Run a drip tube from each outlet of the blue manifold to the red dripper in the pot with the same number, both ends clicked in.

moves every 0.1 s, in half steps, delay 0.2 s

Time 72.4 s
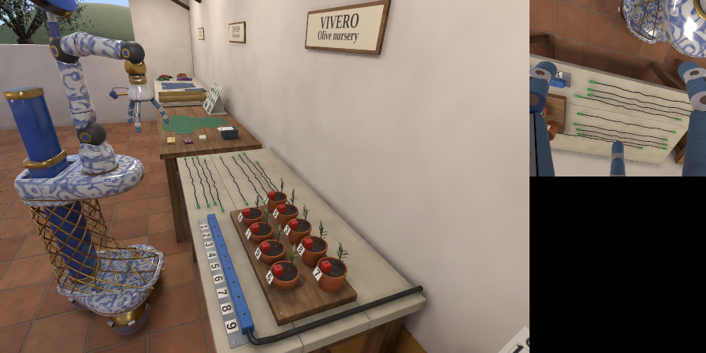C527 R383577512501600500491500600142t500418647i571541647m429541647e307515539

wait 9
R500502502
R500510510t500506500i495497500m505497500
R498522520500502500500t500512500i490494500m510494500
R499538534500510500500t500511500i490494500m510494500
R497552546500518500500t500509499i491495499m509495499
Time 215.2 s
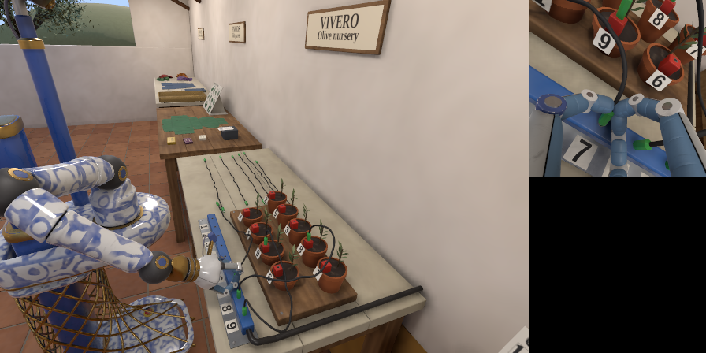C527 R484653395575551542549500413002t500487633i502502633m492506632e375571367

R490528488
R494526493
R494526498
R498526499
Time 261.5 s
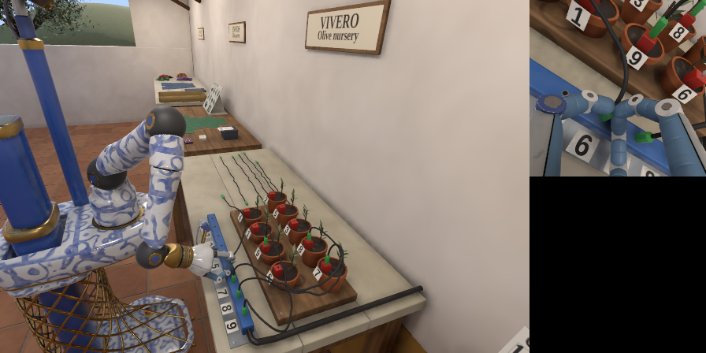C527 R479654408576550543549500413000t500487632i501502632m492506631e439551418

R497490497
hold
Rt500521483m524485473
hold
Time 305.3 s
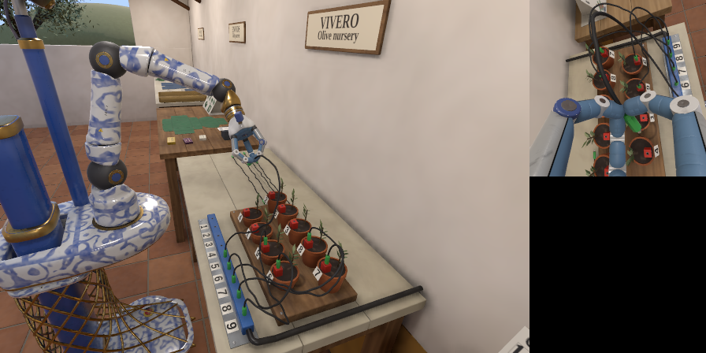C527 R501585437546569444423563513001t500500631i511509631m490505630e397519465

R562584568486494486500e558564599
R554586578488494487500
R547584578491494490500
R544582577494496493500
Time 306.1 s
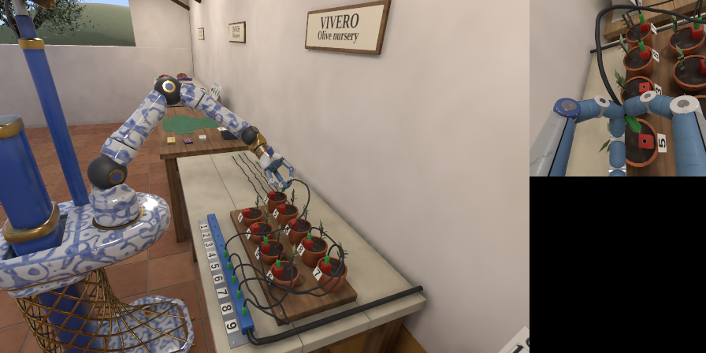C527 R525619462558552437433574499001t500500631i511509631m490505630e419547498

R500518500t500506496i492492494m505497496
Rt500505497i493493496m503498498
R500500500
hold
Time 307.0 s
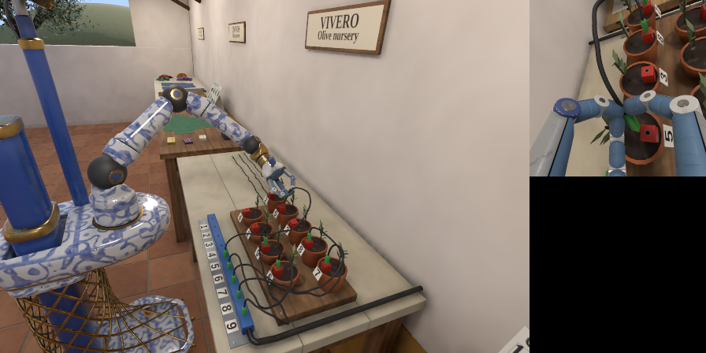C527 R526626464559552438433574498002t500499632i511509632m490505631e420550500

R491520496
R496522499t500510492m510495492
R500520500
R502520501
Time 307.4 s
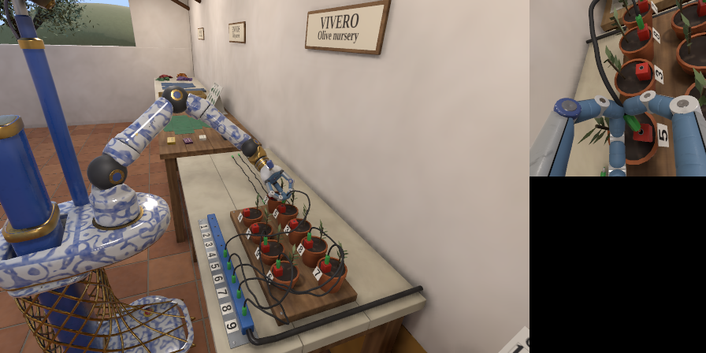C527 R525630463559552438433574498002t500500632i511509632m490505630e420552501

R500516500
R497514503t500511491i485489488m512494491
R495512509t500514489i483488485m515493488
R491510514t500516487i480487482m517492485
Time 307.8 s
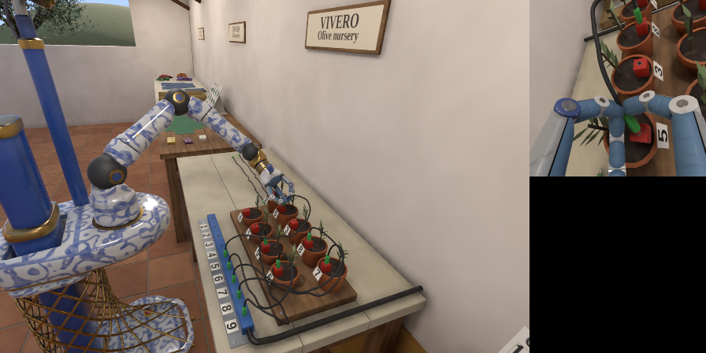C527 R525633463558552437433574498001t500499632i511508632m490504630e421554502

R487510517t500518484i478486479m520491481
R487514518t500520482i476485476m522490478
R487518518t500521481i475485474m523490476
R487520517
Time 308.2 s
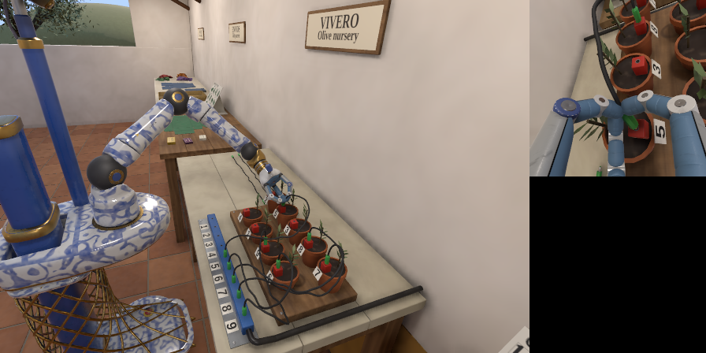C527 R523632465559552437433574498000t500499631i510507631m491502631e420554503

R489528517
R492534514i476485475
R494538511
R493536506
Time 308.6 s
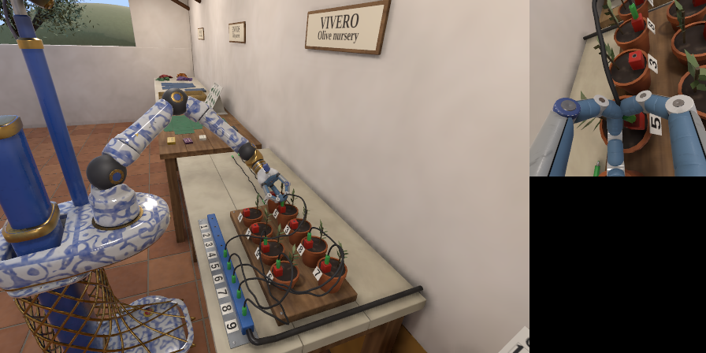C527 R522633466559551437433575498000t500498631i509504631m491501630e419554504

R498536506
R502534505
hold
R501534509
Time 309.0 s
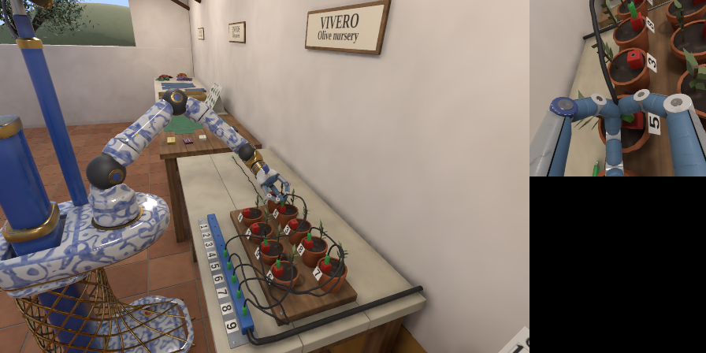C527 R521634466559551437433575498000t500497631i509503631m491499630e419554504

R500534511
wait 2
R501510509
R499488508e489492502
R499486508e487494506
Rt500519483i477486477m522491478e494498504
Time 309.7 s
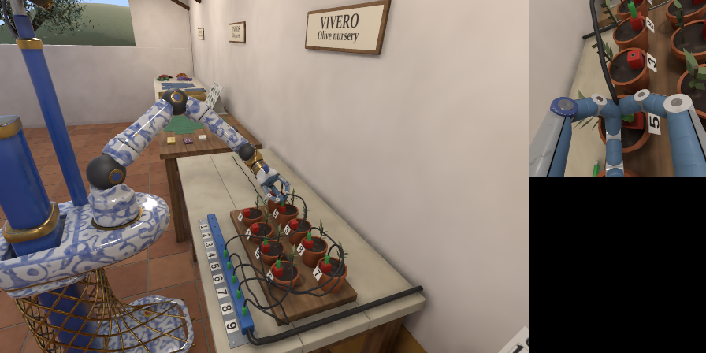C527 R522633466558552437433574499000t500499631i509505631m491501631e418553504

Rt500516485i479486479m520491481
R498496506t500514488i482487483m517492484
Rt500512491i485489487m515494488
Rt500509493i487491490m512496491
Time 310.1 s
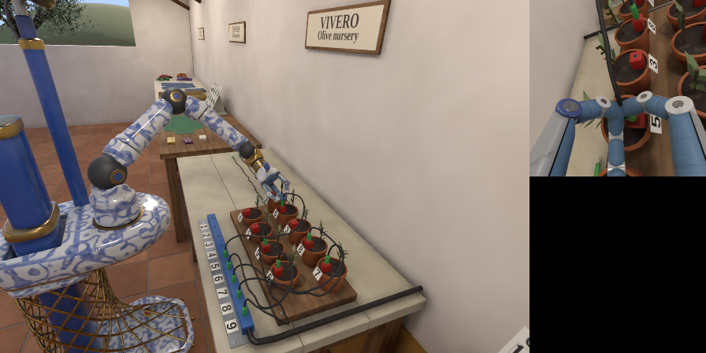C527 R522632466558552437433574498000t500501632i509507632m491503631e418553504

Rt500507495i491493493m509498494
Rt500505495i493494494m507499495
Rt500506494i491493493m508498494
hold
Rt500507493i489492491m509497493
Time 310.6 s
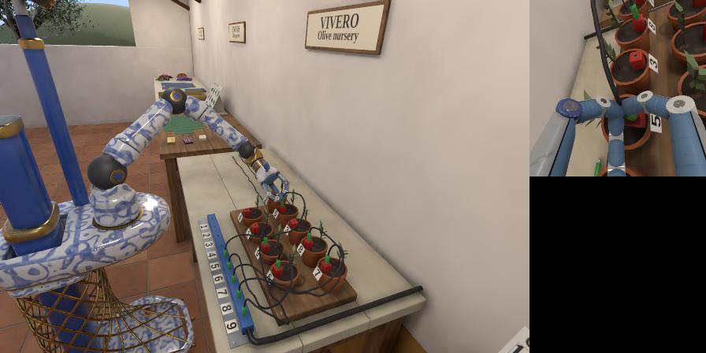C527 R521632467559552437433574498000t500501633i510507633m490504632e417553504

Rt500507494i490493492m509497494
R499498502t500504496i494495495m505499497
R499506502t500503497i495495496m504500498
R497510501
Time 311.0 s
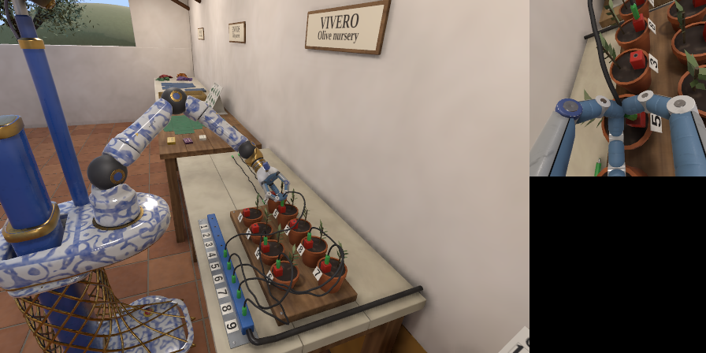C527 R522632467559552437433574498000t500501633i510508633m490504632e418553504

R497504501t500496499i499498498m500502499
R499498502t500486500i505503499m495505500
R499496504t500479500i509505500m492507501
R494492504t500481499i508506499m492506501
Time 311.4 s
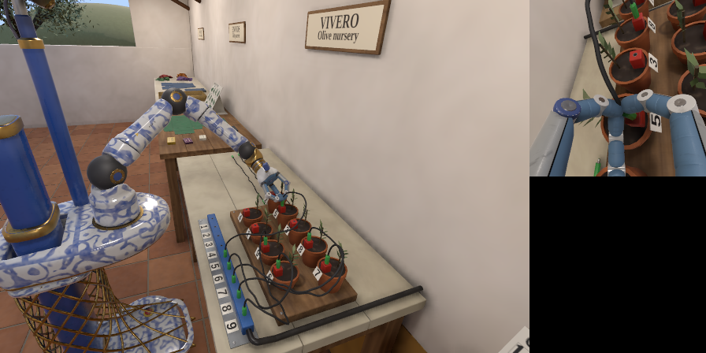C527 R521633467559552437433574498003t500497633i512506633m488505632e418554505

R488488510t500490499
R483482517i502501500
R478470524
R479460528502502501500
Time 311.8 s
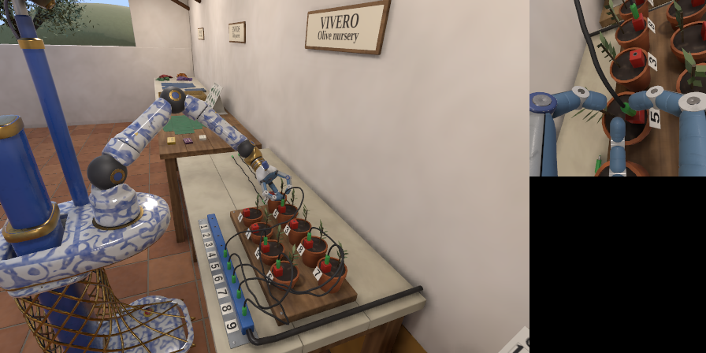C527 R520630469559552438433574498030t500477632i520512632m481511632e415551504

R481446533505514508500
R482440540513530518500
R478454545526550527500
R473474549538566534500
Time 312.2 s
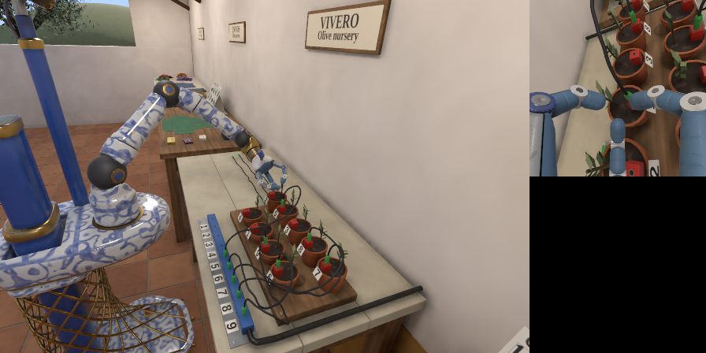C527 R515620476552556435430571506031t500476632i520511633m480512632e414545499

R472490551545572532500
R474498552551574524500
R478500552553572512500
R483502551552572503500
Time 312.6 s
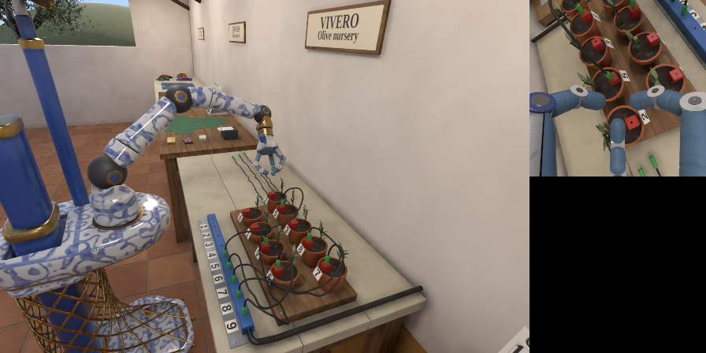C527 R508615487506581442433546558031t500477632i520511633m480512632e431554492

R486502553550572491500
R489504556545570483500
R494510560537572476500
R501518565527574474500
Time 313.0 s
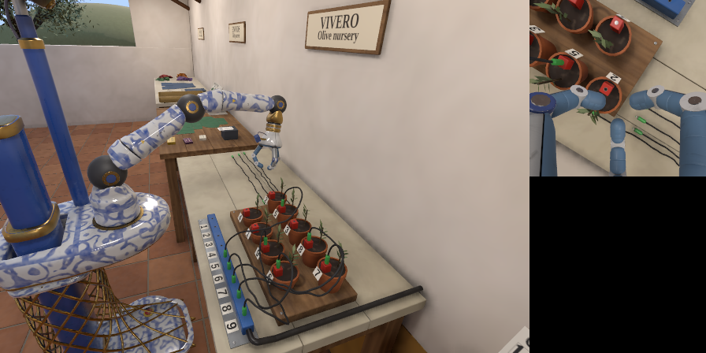C527 R504615500488597480476516596031t500477632i520511633m480512632e434552485

R506532564514578480500e472492528
R506546558505582487500e486518542
R503558544500582494500e494528538
R496566526499582497500e498532533
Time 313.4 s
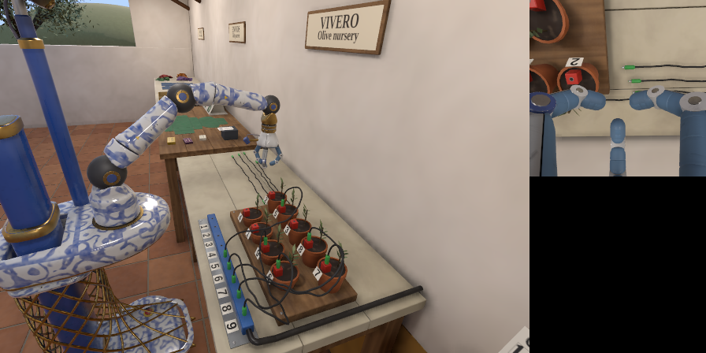C527 R504621515499600500534501594031t500477632i520511633m480512632e429549490

R497576514500580500500e502534529
R499584508501572498500
R499584502501550498500
R498576499501526498500
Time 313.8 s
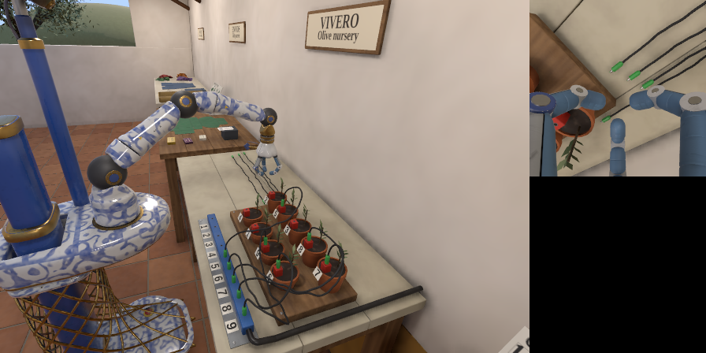C527 R504637521500600500583501556031t500477632i520511633m480512632e429557497

R499554497
R499532497500502500500
R500514500
hold
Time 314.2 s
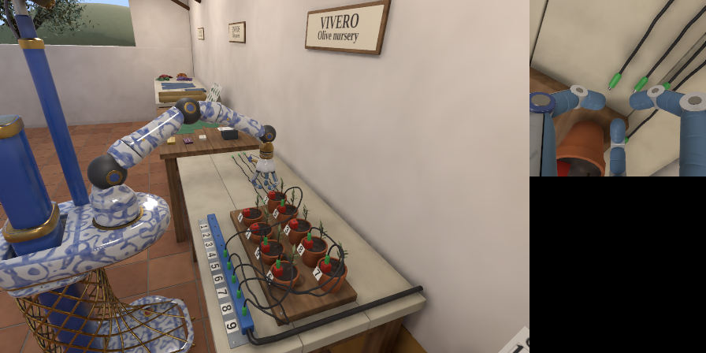C527 R504652521500600500592500540031t500477632i520511633m480512632e431562499

hold
R500502500
R501516503
R500532506500502500500
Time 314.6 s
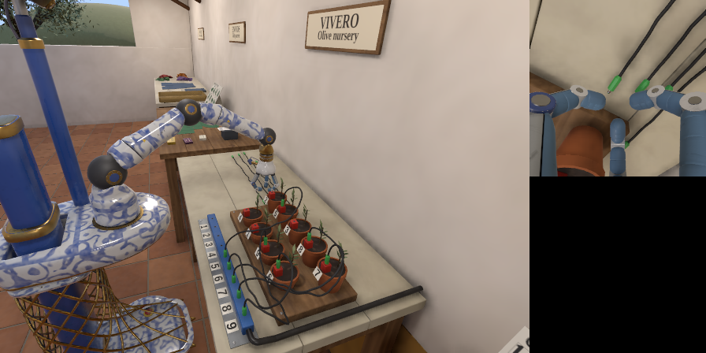C527 R504653521500600500592500540031t500477632i520511633m480512632e431562499

R499546508500506500500
R499554508500506500500
R500550506500504500500
R500542504
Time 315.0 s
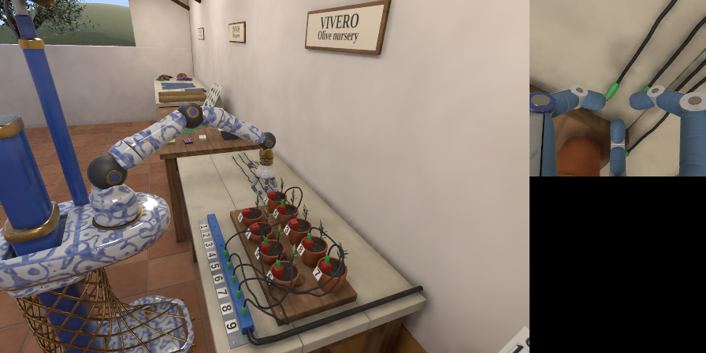C527 R504661522500600500593500538031t500477632i520511633m480512632e433568501

R499534502
R500526500
R498514499
Rt500504501i498500501m502499501
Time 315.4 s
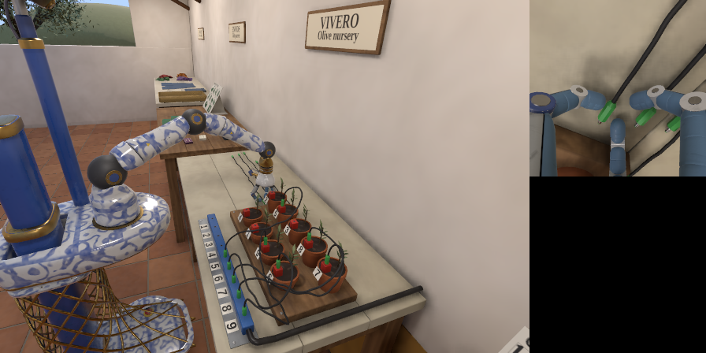C527 R504670523500600499593500536030t500477632i520511632m480511632e434572502

R498508499500500500500t500505501i497498501m503498501
Rt500505501m503498501
Rt500504501i497498501m504498501
Ri497498501m504498501
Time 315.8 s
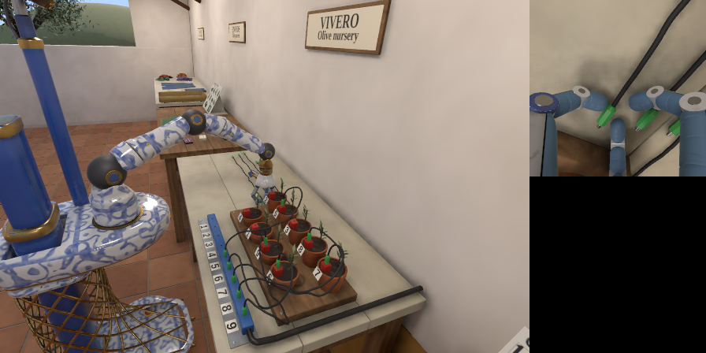C527 R504670523500600500593500536025t500481632i518510632m482510632e434572502

Rt500503501i497498501m504498501
R500510500t500498501i496498501m499500501
hold
Ri496498500
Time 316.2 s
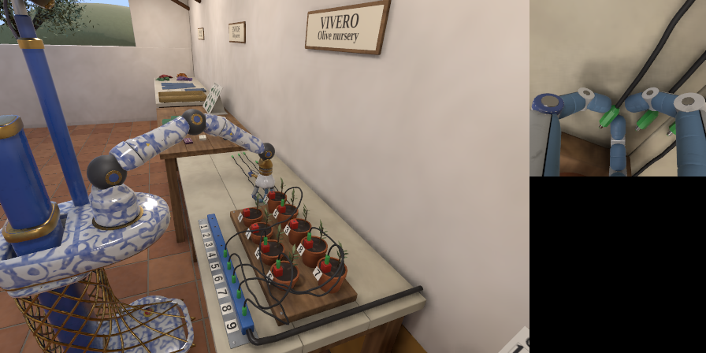C527 R504670523500600500593500536017t500484632i515508632m486509632e434572502

Rt500498501i496498501
Rm499501501
Ri497498501
Ri497498501
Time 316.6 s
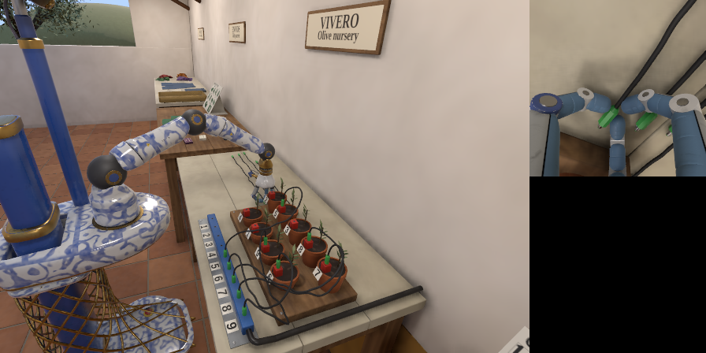C527 R504670523500600500593500536015t500483632i511506631m485508632e434572502

Ri497498501
Ri497498501
Ri497498501
Ri497498501
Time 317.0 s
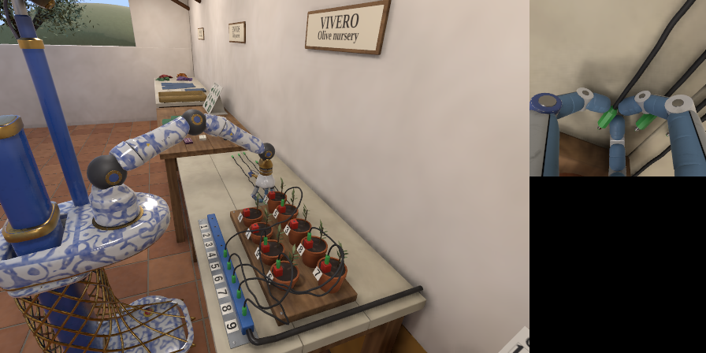C527 R504670523500600500593500536013t500482632i508504631m485508632e434572502

Ri497498501
Ri497498501
Ri497498501
Ri497498501
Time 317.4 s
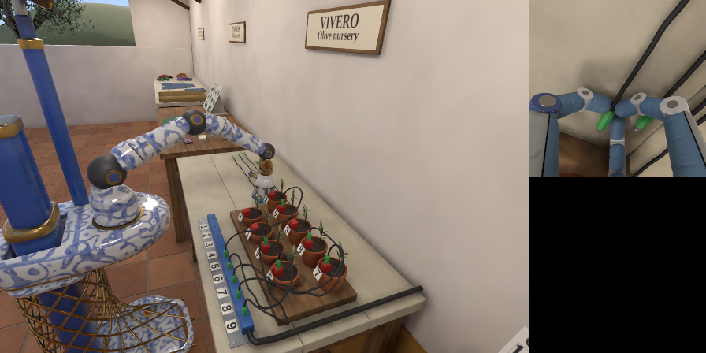C527 R504670523500600500593500536010t500483631i504502631m485508632e434572502

Rt500501500i499500499m502500499
Rt500506498i494497495m508496496
Rt500510494i489494489m513493491
Rt500511494i487492488m513492491
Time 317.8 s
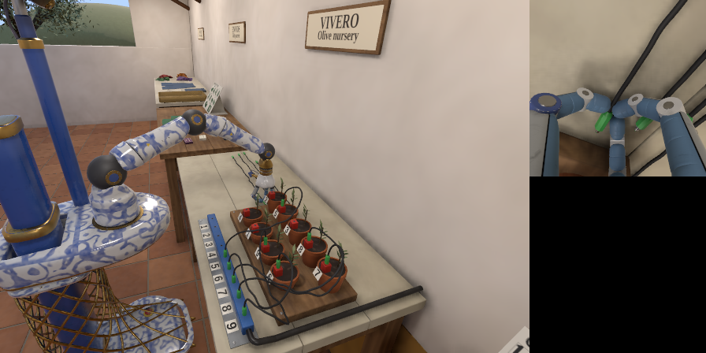C527 R504670523500600500593500536007t500484631i502501631m487507630e434572502

hold
Rt500510495
hold
Ri486492489
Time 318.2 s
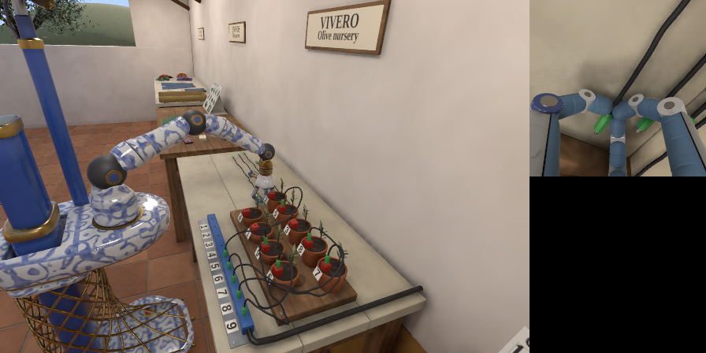C527 R504670523500600500593500536003t500485630i502501630m491505629e434572502

R500502500t500510495
R500490500
R500472500t500511495m510494493e490486503
R498442499t500509495i487492490m509495494e485470501
R491424495500502500500t500506497i491494494m504497497
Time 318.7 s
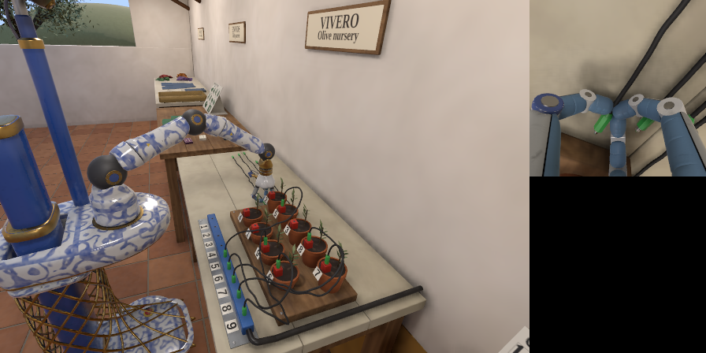C527 R504669523500600500593500536003t500486631i502502631m491506629e433571502

R470428482500506500500t500505498i492495495m503497498
R445442470500510500500t500506497i492494494m504497497
R420462457500518500500i491494494
R405478445501526503500t500508496i490493492m506496496
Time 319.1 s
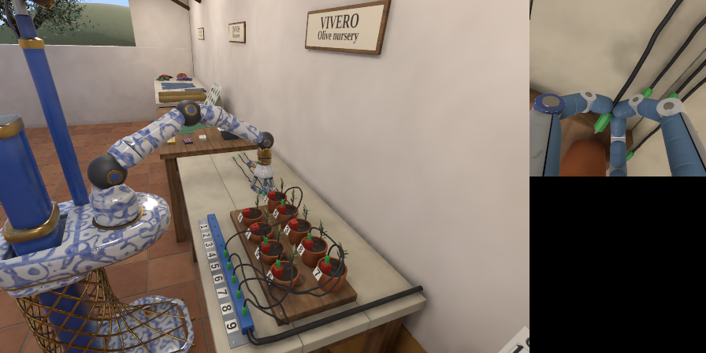C527 R499654521501600500594499533003t500485632i502502632m491506631e425556501

R397486439507534503500t500509495i488492490m508495494e433422473
R394490440518538505500t500511493i487491488m510494492e439422453
R396490441528538504500t500512492i485490486m511493491
R405490440537538503500t500513492i484490485m512492490
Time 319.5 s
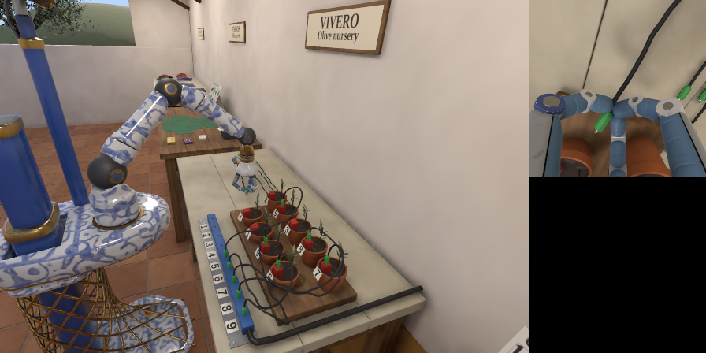C527 R478650509501600506599499513003t500486633i502502633m491506631e411538493

R428490443538534502500
R454490442537532499500
R488490431536530496500i483489485m513492490
R515488416534530494500e520490441
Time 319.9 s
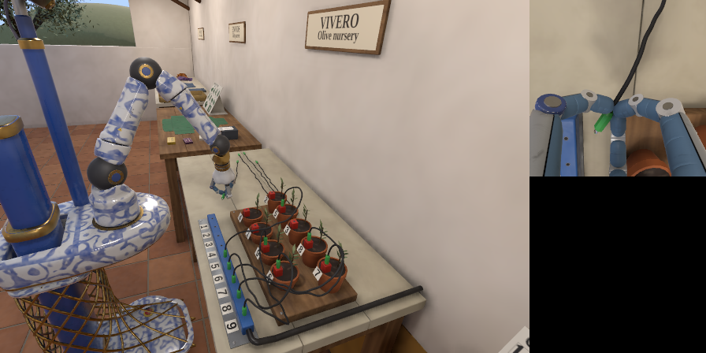C527 R460647498505595532599499485002t500486633i502502633m491506631e405524471

R530488400533530491500t500511493i485490487m511493491
R531490390533530487500t500508495i489493491m507496495
R533492384534532485500t500507496i491494493m505497496
R533494386532532482500
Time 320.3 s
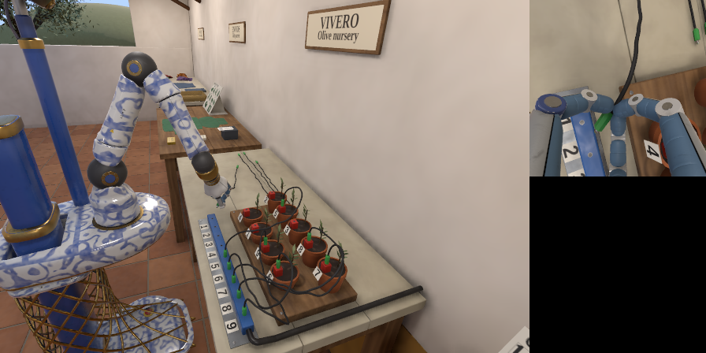C527 R463644478521582553593500462002t500486633i502502633m491506631e412524458

R535500391531530480500t500508495i490493492m506496495
R536504400529528479500t500509494i488492490m508495494
R531508420523522483500t500510493i487491488m509494492e566552446
R520510441515514489500t500511492i485491486m511493491e548544458
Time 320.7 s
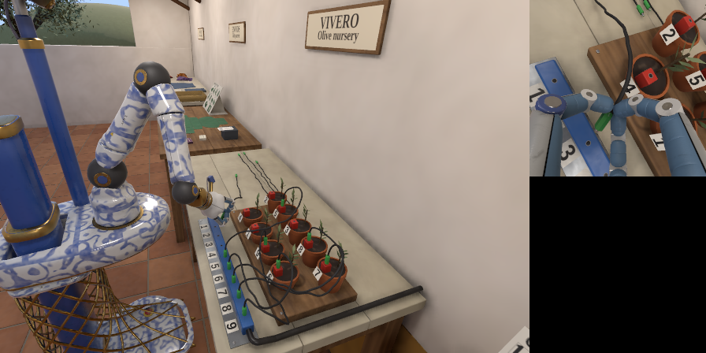C527 R471643454546563563581500442003t500486633i502502633m491506632e428532445

R505512464509508493500t500513492i484490485m512492490
R495512474504504495500t500509494i488492490m508495494
R495512479501502498500t500507496i491494493m505496496
R500512478
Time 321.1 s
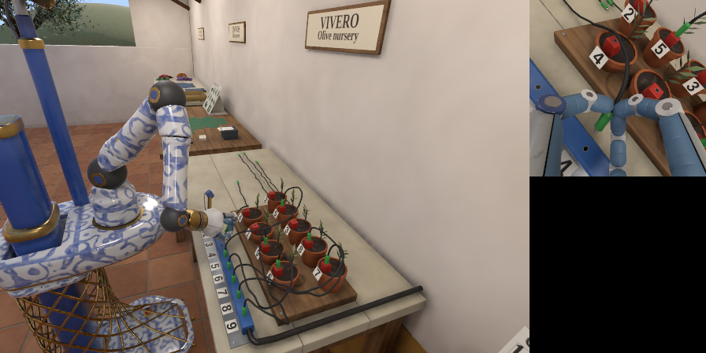C527 R475645442556552564575500434002t500486633i502502633m491506632e436540437

R501508485
hold
Rt500508495i490493492m506496495
Rt500509494i488492490m508495494
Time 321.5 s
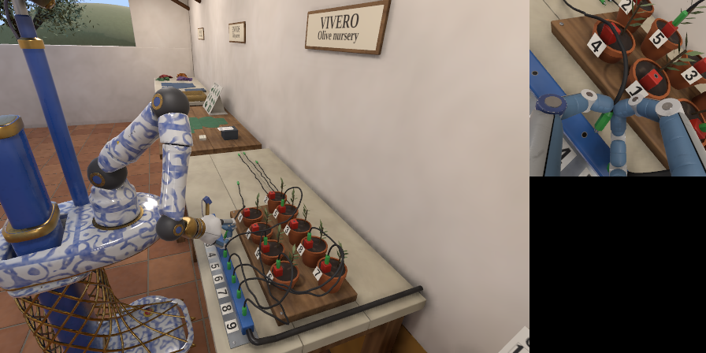C527 R475647438557552564575500434003t500486634i502502634m491506632e437542435

Rt500510493i487491488m509494492
Rt500512492i485491486m511493491
Rt500513491i484490485m512492490
Rt500514490i483489483m513492488
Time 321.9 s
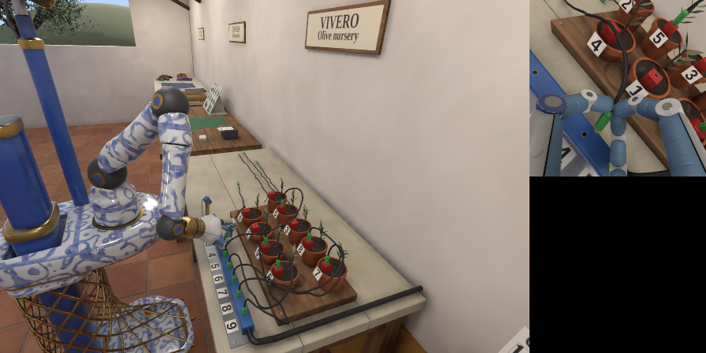C527 R475647438557552564575500433002t500486633i502502634m491506632e437542435

hold
hold
R500502500
R492510503t500519485i477486474m520488480
R487520506t500522482i474484468m523486475
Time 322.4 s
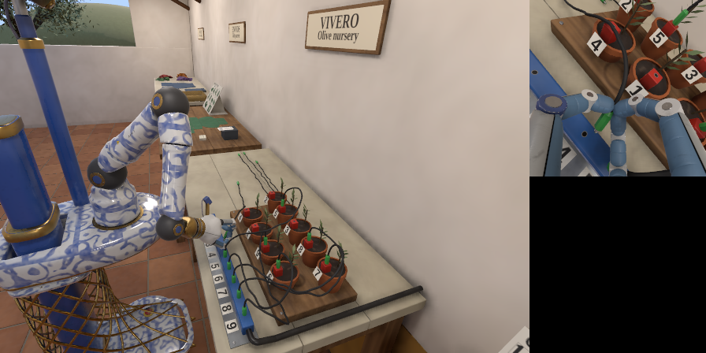C527 R475647438557552564575500433002t500486633i502502633m491506632e437542435

R490522503t500521483i475485470m522487477
R495522502t500517487i478487477m518489482
R499520502t500513490i482489483m514491487
R501518498t500511492i485490486m511493490
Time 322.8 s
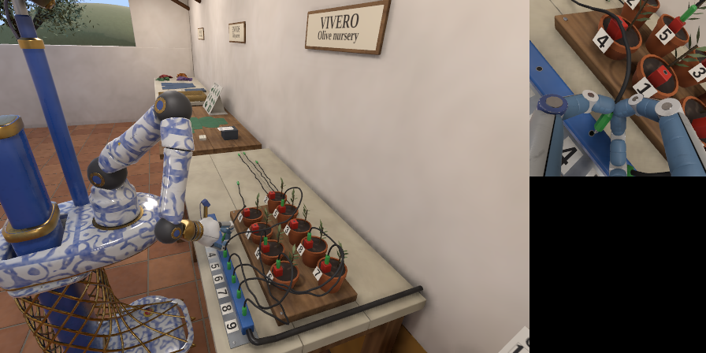C527 R473652439557552564575500433001t500487633i502502633m492506632e440546434

R499514497
R498510495t500513491i483490485m513492489
R493508491500500500500t500515489i481488481m515490486
R488506487t500517487i479487477m517489483
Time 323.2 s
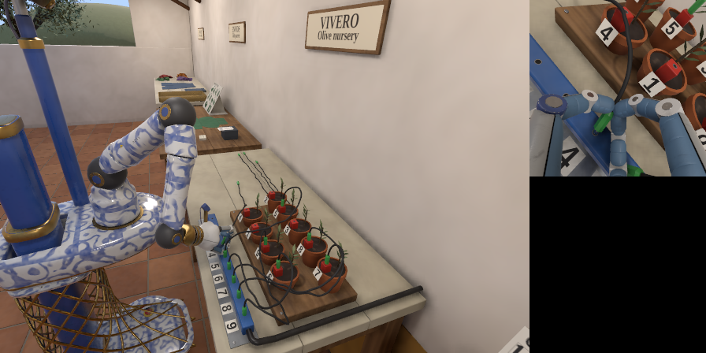C527 R473654439557551564575500434002t500487633i502502633m492506632e442548433

R485506484t500519485i477486474m520487480
R482508480t500521483i475485470m522486476
R483512478t500522481i473484466m523485473
R486516482i473484467
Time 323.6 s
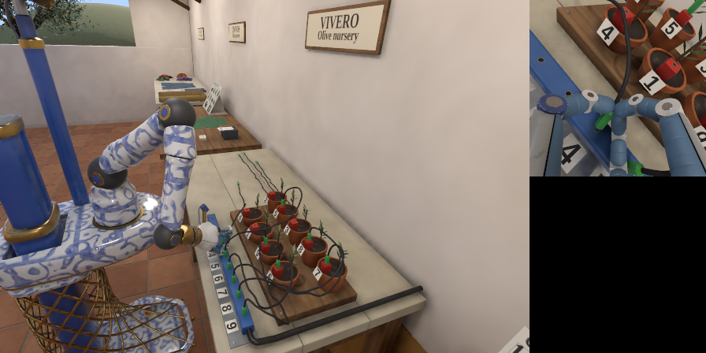C527 R471653437557551564575500434001t500487633i502502633m492506632e442548431

R489524485
R494530489t500522482
R495530492
R496528494
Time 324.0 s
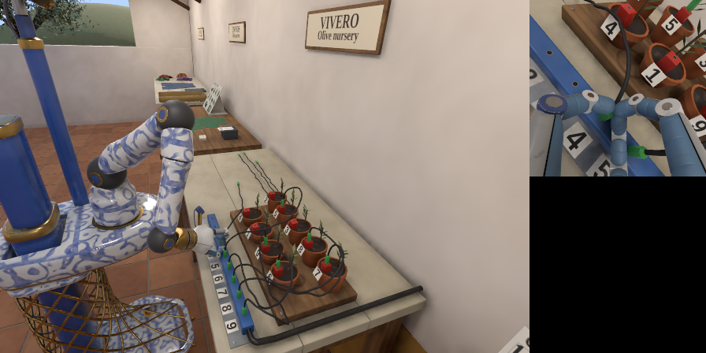C527 R469654435557550565575500434000t500487633i502502633m493506632e443550429

R499528497
R503526499m522485474
R502526494i473483468
R501526492
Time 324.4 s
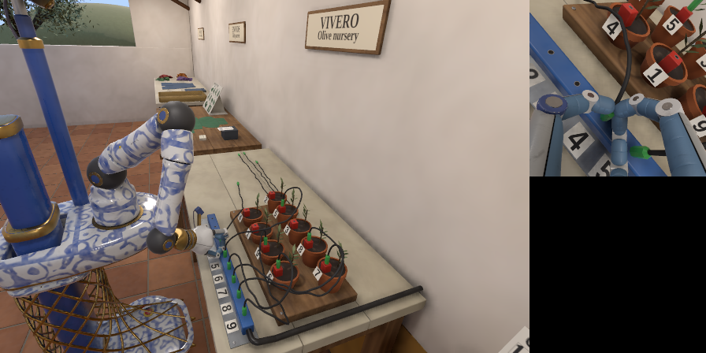C527 R469654436557550565575500433001t500488632i502502632m493506631e442550429

hold
hold
hold
hold
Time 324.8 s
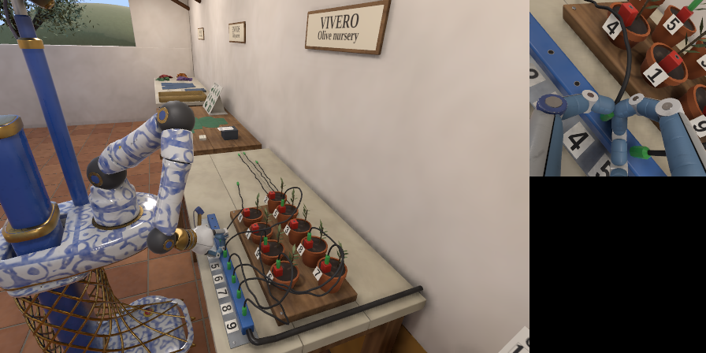C527 R469654435557550565575500434001t500487632i502502632m493506631e442550429

hold
R500508494
R501492492
R500490494i473484468e498494506
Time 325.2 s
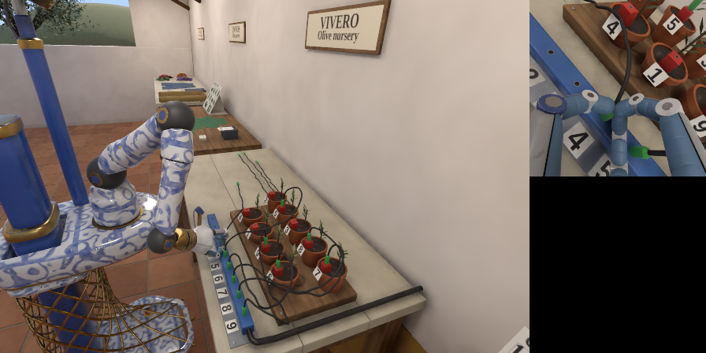C527 R469654435557551564575500434001t500487632i502502632m493506631e442549429

hold
hold
hold
hold
